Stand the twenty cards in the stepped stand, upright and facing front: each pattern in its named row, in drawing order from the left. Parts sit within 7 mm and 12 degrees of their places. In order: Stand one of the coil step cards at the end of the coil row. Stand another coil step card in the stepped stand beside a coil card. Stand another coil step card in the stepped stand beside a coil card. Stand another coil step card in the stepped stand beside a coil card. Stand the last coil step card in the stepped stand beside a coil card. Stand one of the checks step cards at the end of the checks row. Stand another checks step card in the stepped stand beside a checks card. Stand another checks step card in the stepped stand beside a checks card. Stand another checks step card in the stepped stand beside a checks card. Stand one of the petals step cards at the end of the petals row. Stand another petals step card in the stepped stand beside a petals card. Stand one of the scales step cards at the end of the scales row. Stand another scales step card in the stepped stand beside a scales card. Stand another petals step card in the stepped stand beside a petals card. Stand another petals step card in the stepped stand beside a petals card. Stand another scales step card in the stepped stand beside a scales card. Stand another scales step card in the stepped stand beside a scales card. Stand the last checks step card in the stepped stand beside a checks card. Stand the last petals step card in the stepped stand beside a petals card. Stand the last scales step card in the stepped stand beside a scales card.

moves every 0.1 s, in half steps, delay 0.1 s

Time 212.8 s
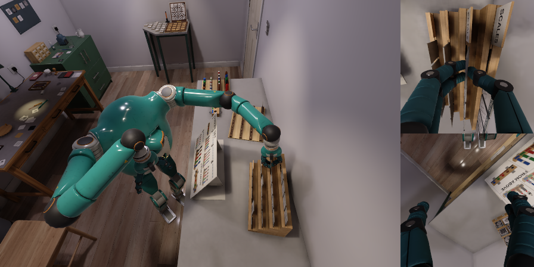C550 R442669340501600500569500573126t500425646i512574647m488574647e387641299 L572718378517598496597482481000t500506645i512493646m488493646e524665445

L498516500
L498516500
L500516500
L506512498
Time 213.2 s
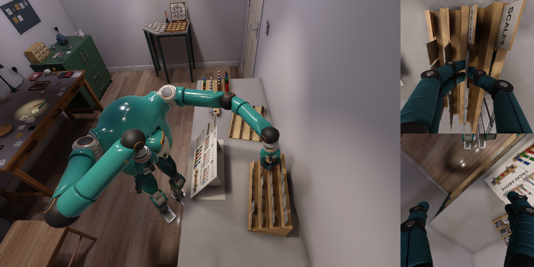C550 R442669340501600500569500573126t500425646i512574647m488574647e387641299 L572721378517598496597482482000t500506645i512493646m488493646e524666445

L508508498
L510508499
L510510499
hold
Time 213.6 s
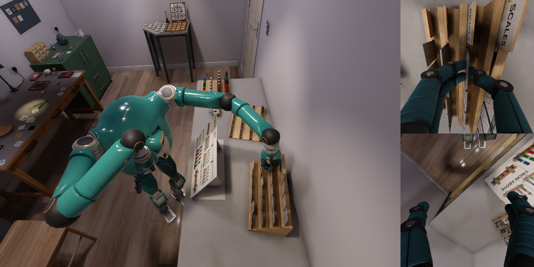C550 R442669340501600500569500573126t500425646i512574647m488574647e387641299 L573723378517598496597482482000t500507645i512493646m488493646e524667444

L504504500
hold
hold
Lt500479488i500517492m500518491
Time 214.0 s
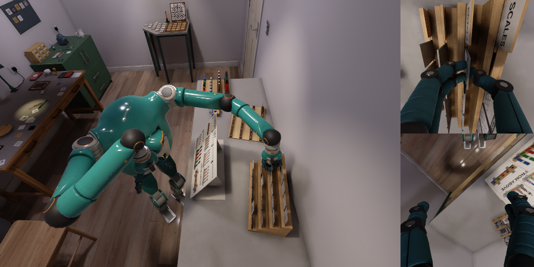C550 R442669340501600500569500573126t500425646i512574647m488574647e387641299 L574724378517598496597482482000t500507645i512493645m488493646e524668443

L502504500t500493497i500506498m500506498
Lt500501500i500499500m500499500
Lt500502500i500498500m500498500
L500500500t500502500i500497500m500497500
